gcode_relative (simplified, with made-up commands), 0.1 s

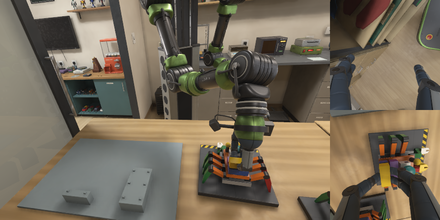R 641 -269 972, -8 6 -100, -78 62 10, 14, tips 0 -15 144, 12 16 146, -12 16 146. L 330 221 798, 42 0 -91, -91 0 -42, 126, tips 0 75 145, 12 -74 147, -12 -74 147. Base. Camera 841 -559 1312, -80 35 -48, 44 89 -8

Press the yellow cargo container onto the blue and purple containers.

T1 G91 G1 X0.0 Y0.0 Z0.0 A0.0 B0.0 C0.0 S0.0
